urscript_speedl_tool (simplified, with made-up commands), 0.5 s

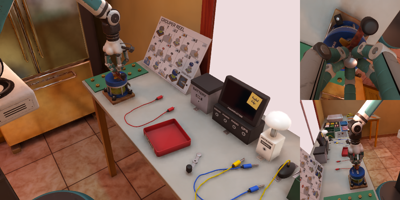R -189 630 1103, 0 100 0, -100 0 -9, 18, tips 0 -16 146, 16 -5 146, 10 14 146, -10 14 146, -15 -5 146. Camera 810, -3 60 80, 100 5 0

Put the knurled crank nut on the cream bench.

speedl(in_tool([0.003, -0.145, 0.003, 0.00, 0.00, 0.15]), a=5)
rq_move(250)
set_thumb([0.000, 0.000, 0.000])
set_index([0.000, 0.000, 0.000])
set_middle([0.000, 0.000, 0.000])
set_ring([0.000, 0.000, 0.000])
set_little([0.000, 0.000, 0.000])
